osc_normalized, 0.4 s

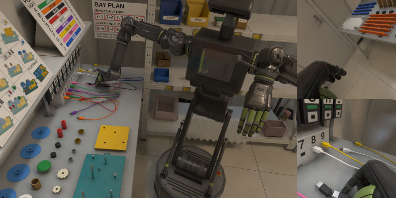R 103 -722 18, 17 -50 -85, -82 -55 16, 2, tips 17 34 125, 16 58 125, 7 45 62, -10 43 56, -22 42 51. L 460 177 372, 0 0 -100, -100 0 0, 96, tips 15 12 123, 21 -106 124, 4 -106 125, -13 -107 122, -28 -104 102. Base. Camera 1153 124 889, -73 -32 -60, -44 90 6

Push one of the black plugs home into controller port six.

[0.002, 0.001, -0.011, 0.000, 0.000, 0.000, 0.80, -0.007, -0.092, 0.018, -0.017, 0.098, 0.021, 0.000, 0.000, 0.000, 0.000, 0.000, 0.000, 0.000, 0.000, 0.000, 0.001, 0.002, -0.001, 0.000, 0.000, 0.000, -1.00, 0.000, 0.000, 0.000, 0.000, 0.000, 0.000, 0.000, 0.000, 0.000, 0.000, 0.000, 0.000, 0.000, 0.000, 0.000, 0.000, 0.000, 0.000]
